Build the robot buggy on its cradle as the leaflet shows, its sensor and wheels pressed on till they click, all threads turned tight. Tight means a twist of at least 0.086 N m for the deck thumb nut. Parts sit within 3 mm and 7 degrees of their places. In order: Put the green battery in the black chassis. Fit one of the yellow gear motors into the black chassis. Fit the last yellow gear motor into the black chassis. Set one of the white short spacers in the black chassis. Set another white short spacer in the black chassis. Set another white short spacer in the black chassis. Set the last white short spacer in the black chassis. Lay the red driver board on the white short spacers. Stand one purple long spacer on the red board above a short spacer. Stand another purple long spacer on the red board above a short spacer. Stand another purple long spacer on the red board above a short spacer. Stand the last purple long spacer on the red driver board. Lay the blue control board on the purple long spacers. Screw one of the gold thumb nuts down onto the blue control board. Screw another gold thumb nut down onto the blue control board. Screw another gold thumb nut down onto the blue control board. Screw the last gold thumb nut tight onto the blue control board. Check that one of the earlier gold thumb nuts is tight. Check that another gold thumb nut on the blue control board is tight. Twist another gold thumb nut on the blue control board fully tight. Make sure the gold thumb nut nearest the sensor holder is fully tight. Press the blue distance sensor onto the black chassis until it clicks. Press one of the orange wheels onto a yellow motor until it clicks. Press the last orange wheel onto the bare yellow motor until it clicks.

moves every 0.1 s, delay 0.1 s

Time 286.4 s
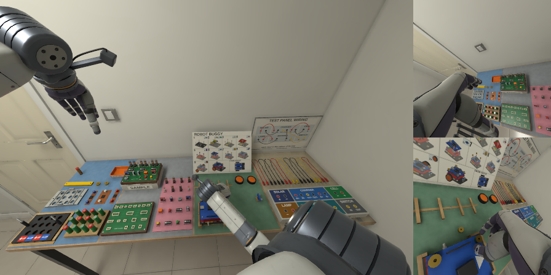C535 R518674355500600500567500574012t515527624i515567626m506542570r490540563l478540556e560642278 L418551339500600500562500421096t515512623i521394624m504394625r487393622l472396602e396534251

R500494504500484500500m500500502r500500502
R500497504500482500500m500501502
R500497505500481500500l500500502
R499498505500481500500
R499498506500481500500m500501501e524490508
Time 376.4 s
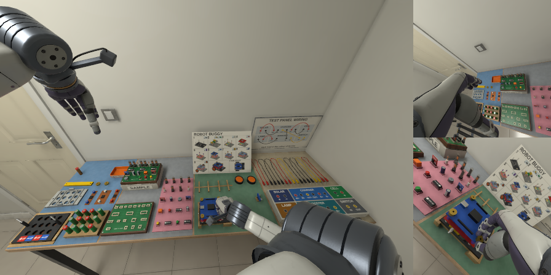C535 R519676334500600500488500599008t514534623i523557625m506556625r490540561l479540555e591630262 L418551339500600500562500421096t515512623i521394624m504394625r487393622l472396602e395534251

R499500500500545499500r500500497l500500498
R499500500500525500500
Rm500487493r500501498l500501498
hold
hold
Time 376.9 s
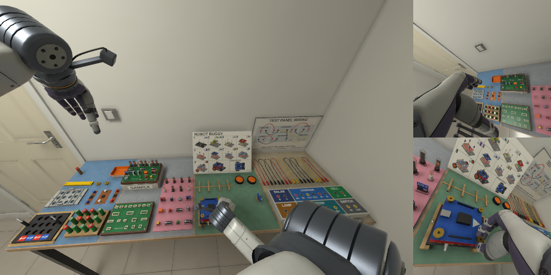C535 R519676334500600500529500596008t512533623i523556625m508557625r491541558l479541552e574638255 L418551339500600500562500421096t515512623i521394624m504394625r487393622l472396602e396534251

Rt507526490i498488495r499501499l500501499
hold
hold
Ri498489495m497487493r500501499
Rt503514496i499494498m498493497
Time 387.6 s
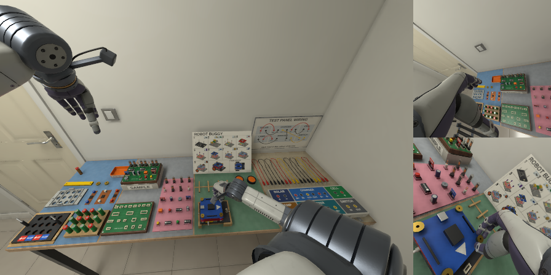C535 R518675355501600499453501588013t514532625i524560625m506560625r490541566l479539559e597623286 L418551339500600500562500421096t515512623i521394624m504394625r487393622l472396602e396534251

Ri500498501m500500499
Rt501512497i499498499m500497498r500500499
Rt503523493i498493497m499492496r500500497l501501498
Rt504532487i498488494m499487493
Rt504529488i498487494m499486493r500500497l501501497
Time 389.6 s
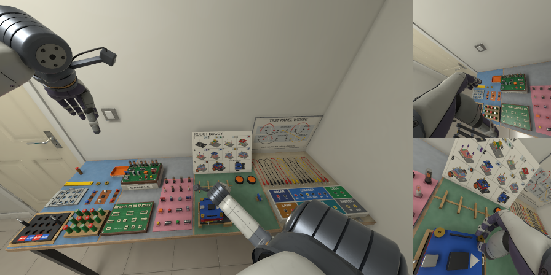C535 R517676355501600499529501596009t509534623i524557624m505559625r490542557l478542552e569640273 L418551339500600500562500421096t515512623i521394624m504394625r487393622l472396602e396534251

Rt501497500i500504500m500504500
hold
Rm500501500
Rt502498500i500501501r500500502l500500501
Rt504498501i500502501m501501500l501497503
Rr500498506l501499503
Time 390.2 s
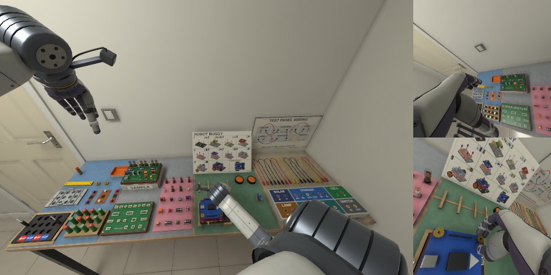C535 R518676355501600499529501596018t511530623i524562625m505563625r490542558l478541553e568640273 L418551339500600500562500421096t515512623i521394624m504394625r487393622l472396602e396534251

Rt503499501i500502501r500499504l501497504
R500500500500488500500r500501504l501498503e518493504
R500500500500467501500t502500500r500500502l501499503
R501500500500451501500r500500502
R501500500500445501500e569456532
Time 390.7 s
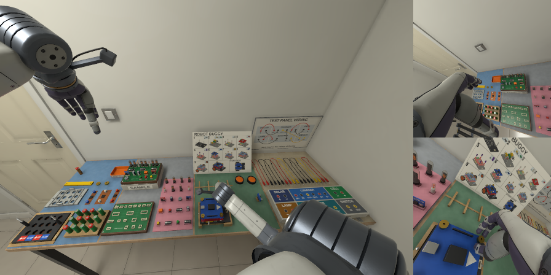C535 R518676356501600499491501600020t515530624i524564626m506564625r490541564l479538558e583634277 L418551339500600500562500421096t515512623i521394624m504394625r487393622l472396602e396534251

R501499500500456501500r500500501l500500501
R501499500500477501500r500499501
hold
Rr500499501
Rl500501501
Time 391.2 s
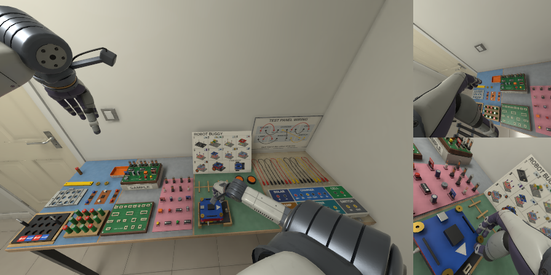C535 R518676355501600500453501588020t515530624i524564626m506564625r490540566l479538559e597623286 L418551339500600500562500421096t515512623i521394624m504394625r487393622l472396602e396534251

Rt500504500i500494499m500496500
hold
Rt500504500i500494500m500496500
Rt500499500i500496500m500496500
Ri499501500m500496500
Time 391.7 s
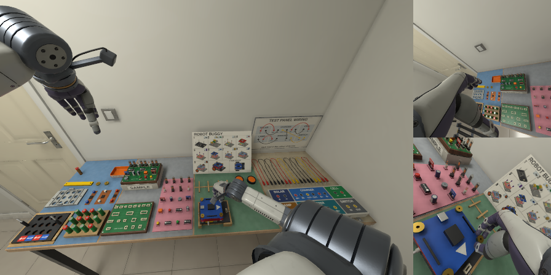C535 R517676355500600500453501588012t515532625i524558626m506560625r490540566l478539560e597623286 L418551339500600500562500421096t515512623i521394624m504394625r487393622l472396602e396534251

Rt500505499i499498499m500498499
Rt501517495i498493497m500494496r500501498l500500498
Rt501518494i499491497m500493496r500500497l501500497
R500500500500504500500t501515495i499493498m500494497r500500497
R500500501500522500500t501517495i498492498m500492497r500500497l501501497
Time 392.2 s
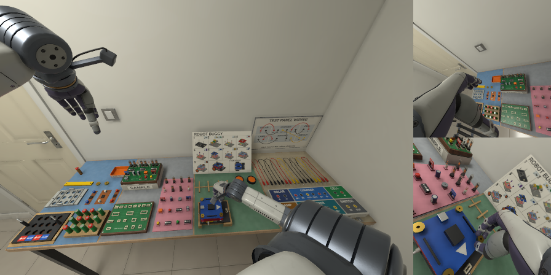C535 R517676355500600499455501589009t516534624i524556625m506559625r490540563l479539557e596624285 L418551339500600500562500421096t515512623i521394624m504394625r487393622l472396602e396534251

R500500501500541499500t501519493i498491497m500491496r500500497
R500500501500553499500t502521492i498491496m499490495r500500497l500500498
R501500500500551499500t503519493i498492497r500500497l500500498e434532480
R501500500500534499500t505520492m499488494l500500498
Rt508522492i498491497m500486494r500501497l500501498
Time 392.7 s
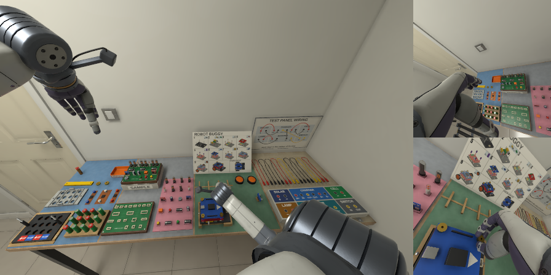C535 R518676355500600499527501596007t511535623i524554624m506560625r490540559l479540554e570640273 L418551339500600500562500421096t515512623i521394624m504394625r487393622l472396602e396534251

Rt510525490i498490496m499485493l500501498
Rt510526489l500501498
Rm499485492r500501499
Rt510526489i497490495
hold
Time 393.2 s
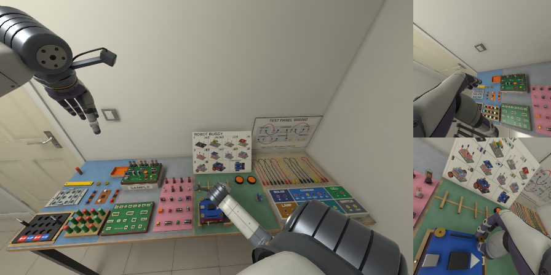C535 R517676355500600499529501596006t511536623i525553624m506559625r490542557l478541551e569640274 L418551339500600500562500421096t515512623i521394624m504394625r487393622l472396602e396534251

Rt505514496i498495498m500492497
Rt500501500i500500501m499500500
Rt500498500i500502500m499502500
Rt500497500i500504500m499504500
Rt501497500i500504500m499504500
Ri500503500m500502500
hold
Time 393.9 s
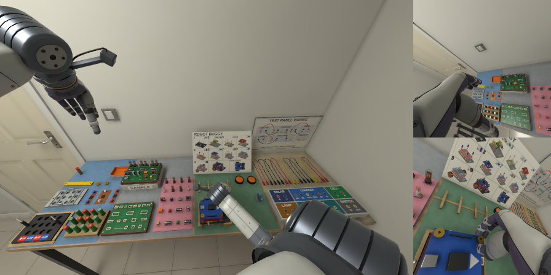C535 R518676355501600499529501596015t511531624i525558625m504564625r490542557l478541551e569640274 L418551339500600500562500421096t515512623i521394624m504394625r487393622l472396602e396534251

Rm500499500
hold
Ri500503500r500499502l500499501
Rt502499500i499504500m501501500r500498503l501498503
R500500500500497500500t503499500r500499506l501498505
R501500500500479500500m501501500r500500504
R501500500500458500500i500501500r500500503e556475514
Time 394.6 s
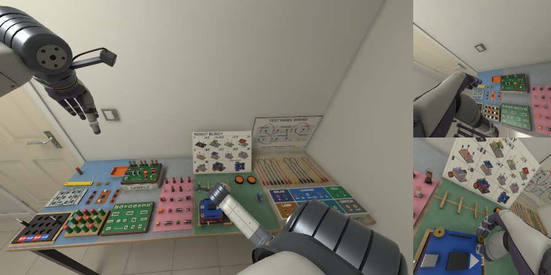C535 R517676355501600499524501597018t514530624i524563625m505564625r491540561l479539555e573639274 L418551339500600500562500421096t515512623i521394624m504394625r487393622l472396602e396534251

R501500500500447501500r500500502l500500502
R501500500500448501500
R501499500500467501500r500500502l500500502
R500499500499486501500r500500502l500500502
R498500499499497501500
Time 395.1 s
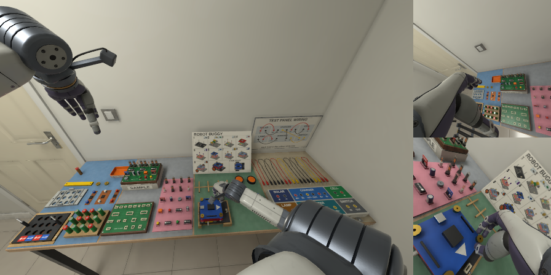C535 R517676355501600500454501589019t514530624i524564625m506564625r491540564l479539558e596624285 L418551339500600500562500421096t515512623i521394624m504394625r487393622l472396602e395534251

hold
hold
Rt501504500i500497500m501495500
R501500501
Ri500497501m500495500
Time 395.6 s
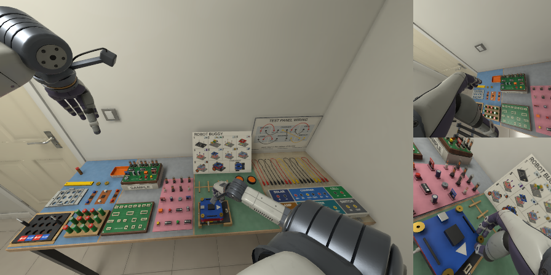C535 R518676355501600499453501588015t515531624i524562625m506562625r491540566l479539559e596623286 L418551339500600500562500421096t515512623i521394624m504394625r487393622l472396602e396534251

Rt500498500i500497500m500495500
Ri500496500m500497500
Ri500495500m500500499
Rm500501499
Rt501505499i499498499m500496499
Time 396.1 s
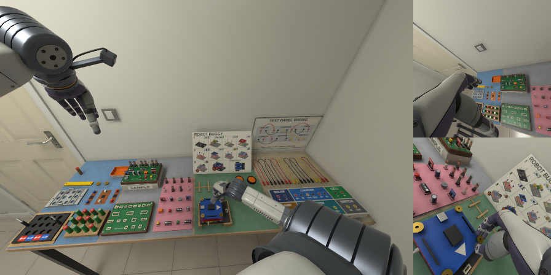C535 R518676355501600499453501588013t515530624i524557626m507559625r491540566l479539559e596623286 L418551339500600500562500421096t515512623i521394624m504394625r487393622l472396602e396534251

Rt501515496i498494497m499491497r499500498l500500498
Rr500500497l501500497
R500500499500512500500t502516495i498492497m499491496r500500497
R500500500500532500500t503518494i498492497m500490495r500500497l501501497
R500500500500548499500t503521492i498490496m500488494r500500497e443541469
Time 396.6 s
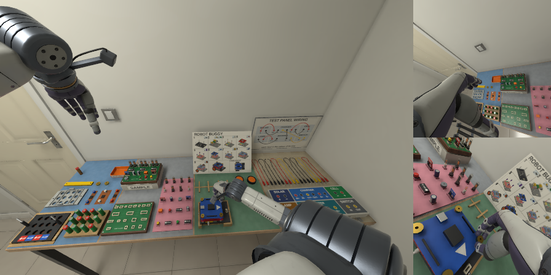C535 R518676355500600499463501593010t514533624i524557625m506557625r490540563l479539557e590629281 L418551339500600500562500421096t515512623i521394624m504394625r487393622l472396602e396534251

R500500500501555499500t504524491i498489496m499487494r500500497l500500498
R500500499501544499500t505526489i497489495m498484492r500500497l500500498
R500500499500523499500t507527488i497489495m498483491l500500498
Rt509526489r500501498l500501498
Rt510526489
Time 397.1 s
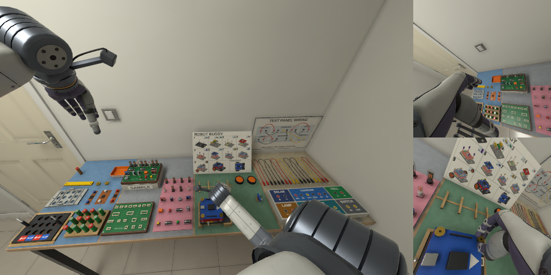C535 R518676355500600499529501596007t510534623i523554624m507558626r490540558l479540553e569640273 L418551339500600500562500421096t515512623i521394624m504394625r487393622l472396602e396534251

R501499500500500500500
Rt510526489r499501499l500501499
hold
Rt508520493i498492497m498486493r500501499
Rt503507498i499497499m499495498r501500500
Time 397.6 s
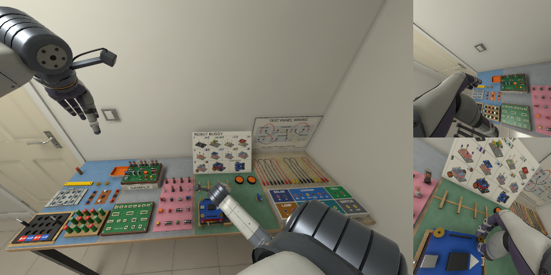C535 R518676355500600499529501596008t511534623i524555624m506558626r490542557l478542551e568640273 L418551339500600500562500421096t515512623i521394624m504394625r487393622l472396602e396534251

Rt500499500i500501500m500501500l500499501
Rt500497500i500503500m501503500r500499501
R501500500500496500500t500496500i500505500m501504500
R500500500500478500500e531489507
R500500500500459500500m500502500
R501500500499447501500t502500500i500503500m499502499r500500502l501500502
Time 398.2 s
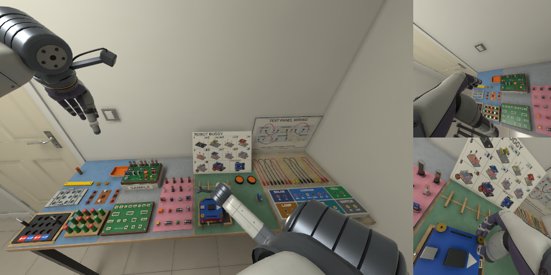C535 R518676356501600499501501600017t510529623i524560624m508563626r491541558l478541552e580636276 L418551339500600500562500421096t515512623i521394624m504394625r487393622l472396602e396534251

R501500500499448501500t503500501i500503501r500498503l500500502e564455534
R501499500500467501500t504500501i500503501m499501500r500500505l501499505
R499499500500486501500r500500504
R498500499r500500503l501499504
Ri500501500r500500502l500500502
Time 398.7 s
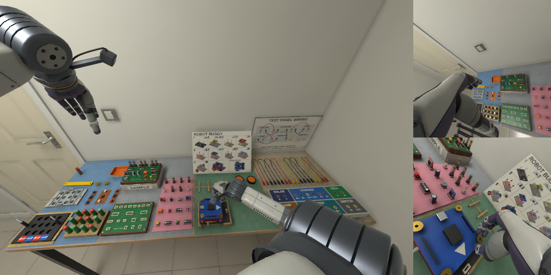C535 R518676355501600499453501588020t514529624i524563625m506564625r491540563l479539558e596623286 L418551339500600500562500421096t515512623i521394624m504394625r487393622l472396602e396534251

Rr500500502l500500502
hold
Rr499500502
R501500501
hold
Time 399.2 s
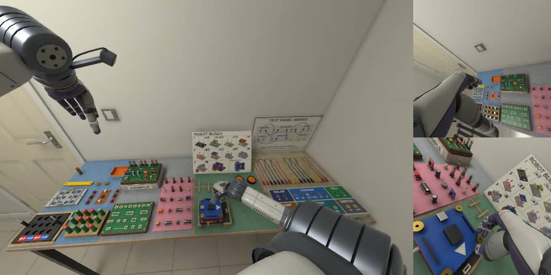C535 R518676355501600499453501588020t514529624i524564625m506564625r490540566l479539560e596623286 L418551339500600500562500421096t515512623i521394624m504394625r487393622l472396602e396534251

hold
R500501500
hold
hold
Rt501505500i500495500m500495500
hold
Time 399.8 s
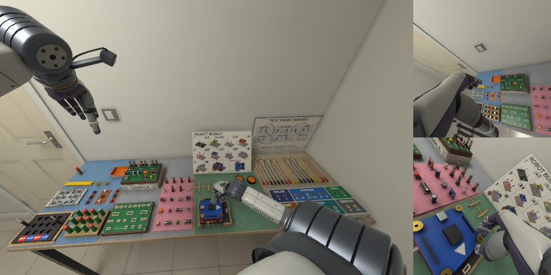C535 R518676356501600499453501588020t515529624i524564625m506564625r490540566l479539560e596623286 L418551339500600500562500421096t515512623i521394624m504394625r487393622l472396602e396534251

Ri500497500m500494500
Rt500499500i499500500m500494500
Ri499500499m500494500
Rm500494500
Rt501513497i499492498m500495497r500501499l500500499
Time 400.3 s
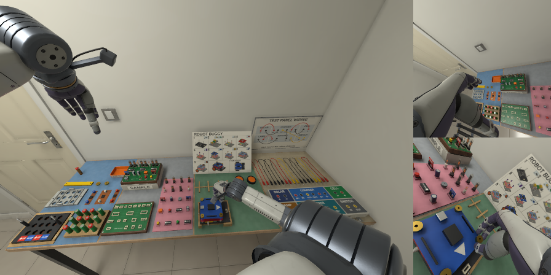C535 R518676356501600499453501588014t515530625i523562625m506556626r490540566l479539560e597623286 L418551339500600500562500421096t515512623i521394624m504394625r487393622l472396602e396534251

Rt503525491i498487496m499490493r500500497l500500497
Rt504534485i498483494m499486490l501500497
Rt504531486r500500497
R499500500500512500500m497485492r500500497l501501498
R499500500500532500500l501500498
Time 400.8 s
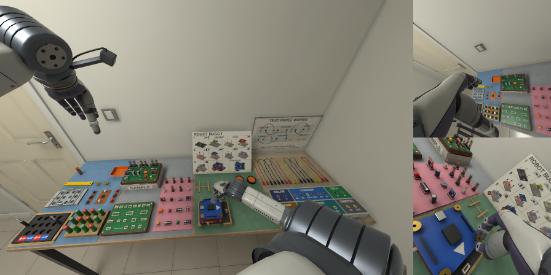C535 R518676356501600499454501589008t516534624i525558625m510555624r490540563l479539557e595625284 L418551339500600500562500421096t515512623i521394624m504394625r487393622l472396602e396534251

R499500500500549499500r500500497l500500498
R500500501501555499500t506528487i496483493m502499500l500500498
R500500501501544499500t509527488i495482492m501498499r500501497l500500498e442526486
R500499502500524499500i494481492m501495497r500501497l500501498
Rt513524490m500492496l500501498
